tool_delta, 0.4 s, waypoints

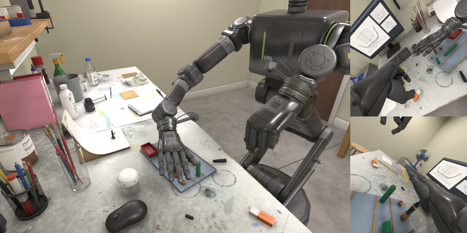R -7 471 485, 7 88 -46, 15 -47 -87, 28, tips 56 104 75, 27 141 100, 4 153 102, -17 145 97, -40 123 85. L 194 333 430, 0 100 0, 91 0 41, 12, tips 15 -28 124, 15 -66 126, 7 -44 74, -10 -40 66, -21 -39 60. Base. Camera 511, -2 48 88, 100 4 0

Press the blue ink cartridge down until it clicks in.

R502490518500500500501t500500500i500503496m500500500r500500500l500500500 L500500500500500500501t500500500i500500500m500500500r500500499l500500500 B500500500
